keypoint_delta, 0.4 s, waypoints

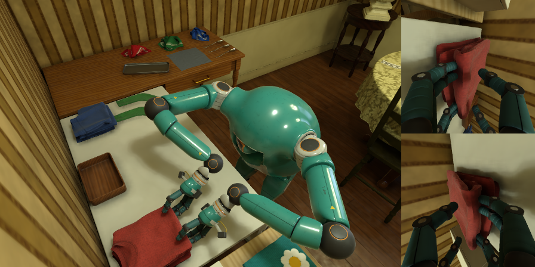R -117 873 477, -68 54 -50, 45 84 29, 37, tips 0 -27 145, 12 27 146, -12 27 147. L -60 872 377, -76 53 -39, -45 -85 -27, 38, tips 0 28 145, 12 -27 146, -12 -27 146. Base. Camera 958, 0 71 71, 100 1 0

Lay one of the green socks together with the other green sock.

R530444518520548513530527519t500500500i500500500m500499500 L529443518520549513531528520t500500500i500501500m500501500
